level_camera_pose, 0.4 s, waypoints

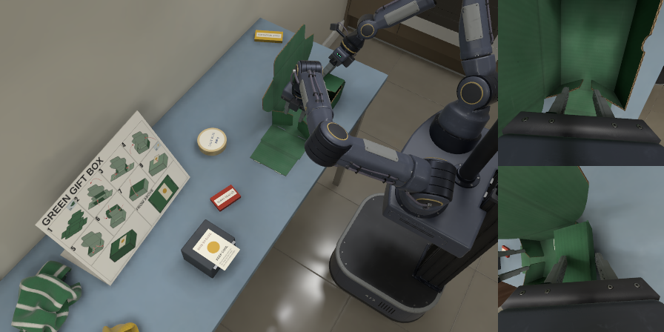R 275 1196 1142, -54 82 -18, 47 47 75, 55. L 155 1199 959, -10 99 8, 84 13 -52, 46. Base. Camera 1284, 0 85 53, 100 0 0
R569799536446582482547547575055 L539800490490599508584513448046 B500500500

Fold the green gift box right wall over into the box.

R566800531454588507552521583054 L539801489490599507584512448047
